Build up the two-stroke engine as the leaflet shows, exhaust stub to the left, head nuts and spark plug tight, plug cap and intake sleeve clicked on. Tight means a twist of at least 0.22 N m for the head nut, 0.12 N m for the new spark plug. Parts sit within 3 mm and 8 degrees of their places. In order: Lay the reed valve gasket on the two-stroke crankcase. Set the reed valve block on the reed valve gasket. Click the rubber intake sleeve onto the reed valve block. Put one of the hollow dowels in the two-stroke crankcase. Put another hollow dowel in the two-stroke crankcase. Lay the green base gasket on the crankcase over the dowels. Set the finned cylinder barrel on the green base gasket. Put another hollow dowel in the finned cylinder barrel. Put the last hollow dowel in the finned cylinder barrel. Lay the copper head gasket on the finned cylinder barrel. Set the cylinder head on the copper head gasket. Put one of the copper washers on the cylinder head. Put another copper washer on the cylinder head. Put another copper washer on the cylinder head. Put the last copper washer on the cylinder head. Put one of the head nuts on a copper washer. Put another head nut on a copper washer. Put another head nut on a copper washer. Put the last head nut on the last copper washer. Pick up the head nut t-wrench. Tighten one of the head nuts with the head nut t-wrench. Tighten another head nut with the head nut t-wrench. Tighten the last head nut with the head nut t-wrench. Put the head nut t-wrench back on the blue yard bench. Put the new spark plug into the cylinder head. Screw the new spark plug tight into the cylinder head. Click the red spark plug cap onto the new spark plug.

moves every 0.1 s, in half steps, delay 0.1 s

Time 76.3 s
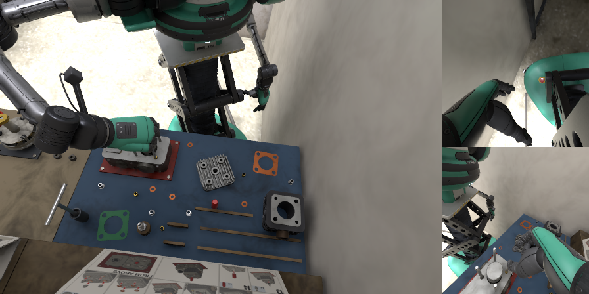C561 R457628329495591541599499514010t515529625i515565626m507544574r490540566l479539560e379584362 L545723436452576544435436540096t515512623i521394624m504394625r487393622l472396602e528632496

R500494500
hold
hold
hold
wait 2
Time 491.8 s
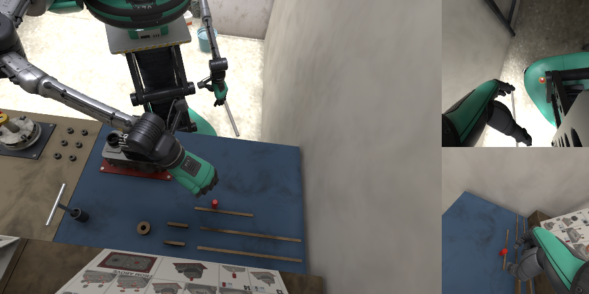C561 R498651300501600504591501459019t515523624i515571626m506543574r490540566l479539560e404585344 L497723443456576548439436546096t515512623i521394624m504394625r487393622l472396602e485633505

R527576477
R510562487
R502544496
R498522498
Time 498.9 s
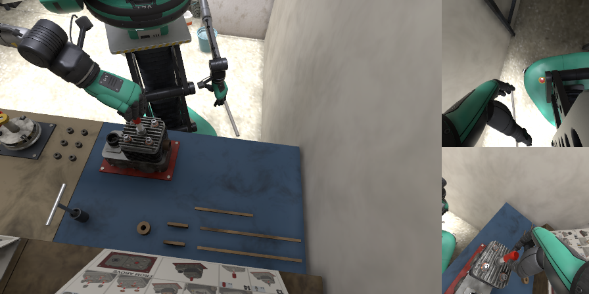C561 R451623337499600501599501488007t515530624i516560626m507545563r490543556l478542551e347571360 L497723443456576548439436546096t515512623i521394624m504394625r487393622l472396602e485633505

R500512500
R500512500
R500510500
R500510500
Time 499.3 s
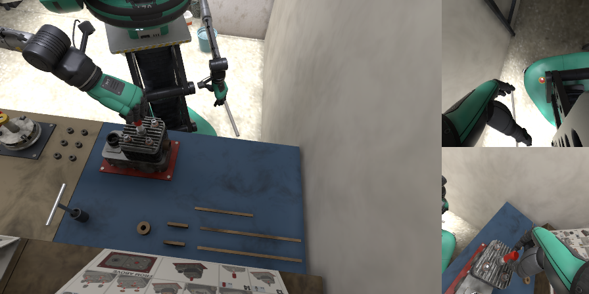C561 R451626337499600500599501488007t515530624i516560626m507545563r490543556l478542551e347572360 L497723443456576548439436546096t515512623i521394624m504394625r487393622l472396602e485633505

R500510500
R500510500
R500510500
R500510500
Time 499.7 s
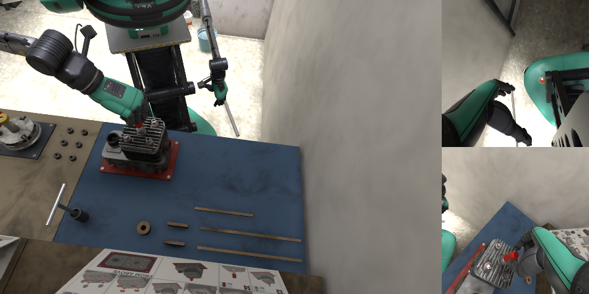C561 R451628337499600500599501488007t515530624i516560626m507545563r490543556l478542551e347573360 L497723443456576548439436546096t515512623i521394624m504394625r487393622l472396602e485633505

R500508500
R500504500
hold
hold
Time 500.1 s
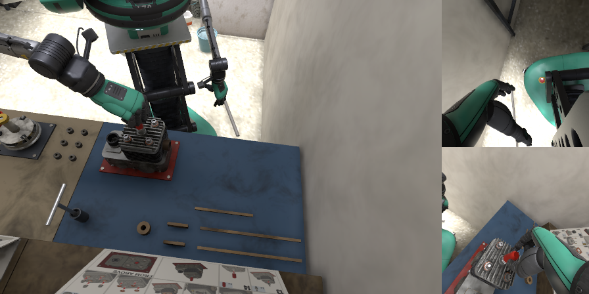C561 R451629337499600500599501488007t515530624i516560626m507545563r490543556l478542551e347573360 L497723443456576548439436546096t515512623i521394624m504394625r487393622l472396602e485633505

R500502500t501518494i503484494m500500501
R500506500t503529488i505473487r500500501
R500508500t504535483i507467482
R500510500i506467482r499500500
R500512500m500500499
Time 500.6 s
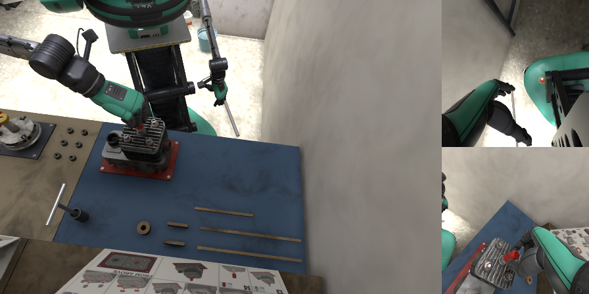C561 R451630337499600500599501488006t515531624i516559625m507545564r490543557l478542551e347573359 L497723443456576548439436546096t515512623i521394624m504394625r487393622l472396602e485633505

R500516500t504534484
R500516500
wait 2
R500512500
R500508500t503527490i504475489
Rt501509497i501491497
Rt500499500i499500500
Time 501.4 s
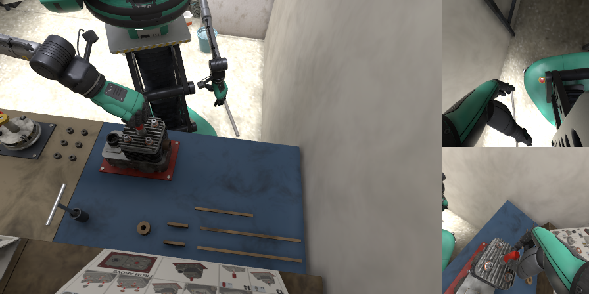C561 R451630337499600500599501488006t515531624i517559625m507545563r489543556l478542551e347573359 L497723443456576548439436546096t515512623i521394624m504394625r487393622l472396602e485633505

Rt500499500i500501500
Rt500499500i500502500
Rt500499500i500502500
Rt500495500i499507500m500500502r500499501l500499501
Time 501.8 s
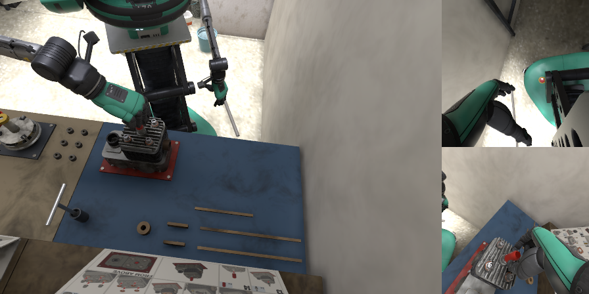C561 R451631337499600500599501488010t515528624i516561625m507545563r489543556l478542551e347574359 L497723443456576548439436546096t515512623i521394624m504394625r487393622l472396602e485633505

Rt500492500i499510500r500499504l500498504
Rt500494501m500499507l500499503
Rt500498501m500500506l501498503
Ri500501500m499500506r501498504l501499504
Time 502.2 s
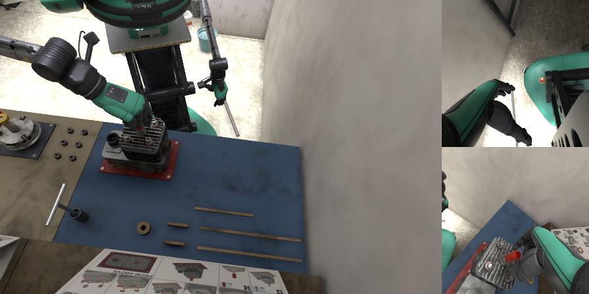C561 R451631337499600500599501488021t515521624i515571625m507544568r490541560l478540555e347574359 L497723443456576548439436546096t515512623i521394624m504394625r487393622l472396602e485633505

Rm499500505l501499504
Rm500500502r500498503l500501503
Rm500500502r500500502l501500502
Rm500500502
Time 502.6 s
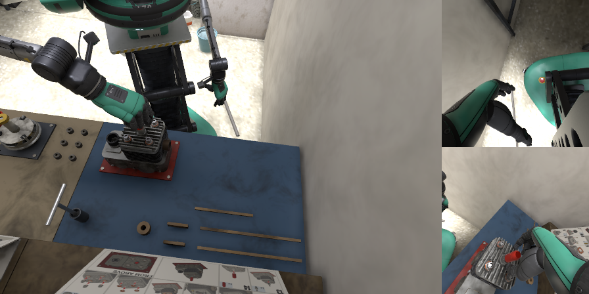C561 R451631337499600500599501488021t515522625i515571625m506544573r490539564l478539559e347574359 L497723443456576548439436546096t515512623i521394624m504394625r487393622l472396602e485633505

R500496500r500501501
R500482500m500500501r500501501
R500466502t500499500i500501500
R497450506
